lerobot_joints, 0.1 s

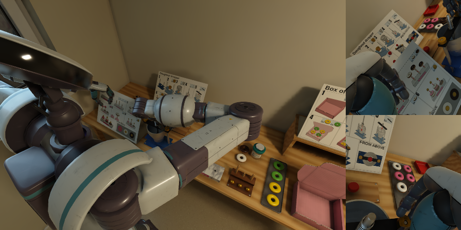R joints 94 19 -103 129 49 -109 134, 464 57 1022, 1 1 -100, 91 -42 1, 18, tips 17 39 152, 31 76 155, 5 80 155. L joints 54 121 -67 140 92 -25 -2, 342 448 1100, 0 0 -100, -91 42 1, 28, tips 21 -34 153, 30 -82 155, 5 -82 155. Torso joints 554. Base. Camera -7 -417 1775, 53 47 -70, 63 -78 -4
{"right_j1.pos": 94.3, "right_j2.pos": 19.0, "right_j3.pos": -102.9, "right_j4.pos": 129.3, "right_j5.pos": 49.4, "right_j6.pos": -108.8, "right_j7.pos": 134.4, "right_grip.pos": 15, "right_thumb_x.pos": 17.2, "right_thumb_y.pos": 39.0, "right_thumb_z.pos": 152.4, "right_index_x.pos": 31.0, "right_index_y.pos": 75.6, "right_index_z.pos": 154.6, "right_middle_x.pos": 4.5, "right_middle_y.pos": 80.0, "right_middle_z.pos": 154.8, "left_j1.pos": 53.8, "left_j2.pos": 120.7, "left_j3.pos": -66.9, "left_j4.pos": 139.9, "left_j5.pos": 92.1, "left_j6.pos": -24.7, "left_j7.pos": -2.5, "left_grip.pos": 24, "left_thumb_x.pos": 21.2, "left_thumb_y.pos": -33.6, "left_thumb_z.pos": 153.2, "left_index_x.pos": 29.9, "left_index_y.pos": -82.2, "left_index_z.pos": 154.6, "left_middle_x.pos": 5.4, "left_middle_y.pos": -82.2, "left_middle_z.pos": 154.5, "t1.pos": 554.2, "forward.pos": 0.0, "left.pos": 0.0, "turn_left.pos": 0.0}

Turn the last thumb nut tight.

{"right_j1.pos": 94.5, "right_j2.pos": 19.1, "right_j3.pos": -103.0, "right_j4.pos": 129.4, "right_j5.pos": 49.9, "right_j6.pos": -109.0, "right_j7.pos": 134.8, "right_grip.pos": 15, "right_thumb_x.pos": 18.0, "right_thumb_y.pos": 39.8, "right_thumb_z.pos": 152.0, "right_index_x.pos": 30.9, "right_index_y.pos": 76.3, "right_index_z.pos": 153.7, "right_middle_x.pos": 4.6, "right_middle_y.pos": 80.2, "right_middle_z.pos": 154.3, "left_j1.pos": 53.8, "left_j2.pos": 120.8, "left_j3.pos": -66.8, "left_j4.pos": 140.1, "left_j5.pos": 92.1, "left_j6.pos": -24.7, "left_j7.pos": -2.4, "left_grip.pos": 24, "left_thumb_x.pos": 21.3, "left_thumb_y.pos": -34.2, "left_thumb_z.pos": 153.3, "left_index_x.pos": 29.7, "left_index_y.pos": -82.4, "left_index_z.pos": 154.7, "left_middle_x.pos": 5.8, "left_middle_y.pos": -82.4, "left_middle_z.pos": 154.2, "t1.pos": 553.8, "forward.pos": 0.0, "left.pos": 0.0, "turn_left.pos": 0.0}
